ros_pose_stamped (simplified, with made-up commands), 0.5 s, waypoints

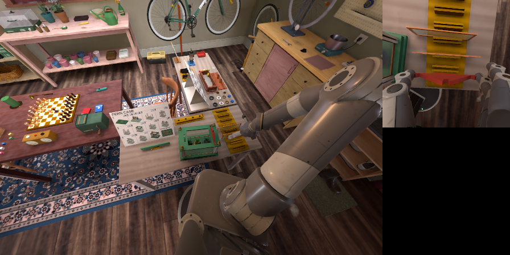R 527 -49 129, 22 11 -97, 52 -85 2, 144, tips 0 -86 176, 30 100 174, 0 81 179, -30 98 175. Base. Head 16 58. Camera 6 176 946, 50 15 -85, 28 -96 0
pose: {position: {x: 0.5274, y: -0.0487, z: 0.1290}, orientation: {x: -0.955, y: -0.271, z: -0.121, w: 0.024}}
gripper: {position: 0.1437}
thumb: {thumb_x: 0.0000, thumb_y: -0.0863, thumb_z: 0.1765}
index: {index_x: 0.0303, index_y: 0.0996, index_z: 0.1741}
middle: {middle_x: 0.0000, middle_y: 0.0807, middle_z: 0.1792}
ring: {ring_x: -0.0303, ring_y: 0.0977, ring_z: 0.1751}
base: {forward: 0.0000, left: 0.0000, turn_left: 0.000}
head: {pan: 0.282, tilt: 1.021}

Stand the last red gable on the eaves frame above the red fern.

pose: {position: {x: 0.5060, y: 0.0005, z: 0.2280}, orientation: {x: -0.900, y: -0.418, z: -0.113, w: 0.045}}
gripper: {position: 0.1291}
thumb: {thumb_x: 0.0000, thumb_y: -0.0769, thumb_z: 0.1794}
index: {index_x: 0.0303, index_y: 0.0950, index_z: 0.1759}
middle: {middle_x: 0.0000, middle_y: 0.0662, middle_z: 0.1826}
ring: {ring_x: -0.0303, ring_y: 0.0946, ring_z: 0.1766}
head: {pan: 0.280, tilt: 1.021}
